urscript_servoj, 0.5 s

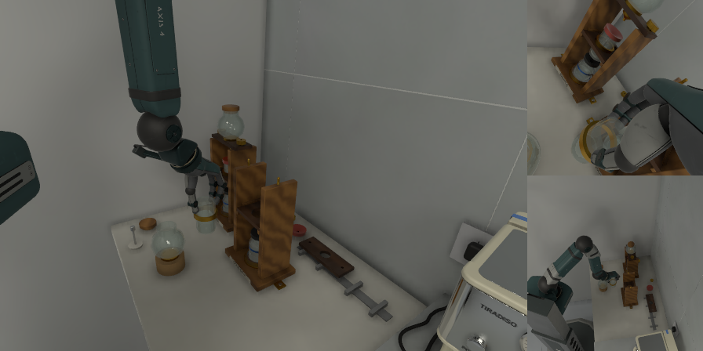R joints 41 48 131 -37 0, 398 -275 193, 1 -1 -100, 75 -66 2, 42, tips 15 15 125, 21 72 125, 4 72 125. Torso joints 808. Base. Camera -214 -319 540, 90 -14 -41, -13 -99 4
servoj([0.7183, 0.8304, 2.2940, -0.6442, 0.0067])
rq_move(144)
set_thumb([0.015, 0.015, 0.125])
set_index([0.021, 0.072, 0.125])
set_middle([0.004, 0.072, 0.125])
set_torso([0.808])
set_base([0.000, 0.000, 0.0000])

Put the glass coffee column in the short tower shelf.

servoj([0.8605, 0.6759, 2.2857, -0.4706, 0.0040])
rq_move(184)
set_thumb([0.016, 0.027, 0.123])
set_index([0.020, 0.066, 0.124])
set_middle([0.005, 0.067, 0.124])
set_base([0.000, 0.000, 0.0006])
